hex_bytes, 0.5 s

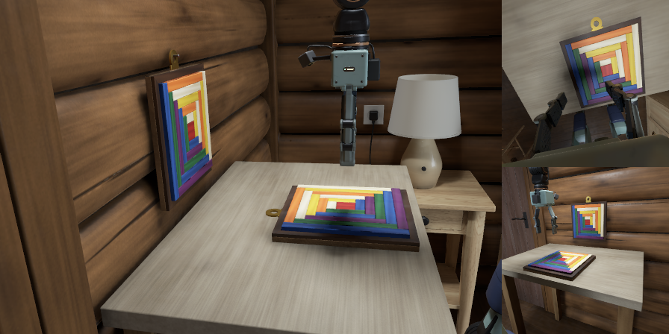R 172 226 792, 0 100 0, 24 0 97, 90. Base. Camera 403, -1 30 95, 100 5 0

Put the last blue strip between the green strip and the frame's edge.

done
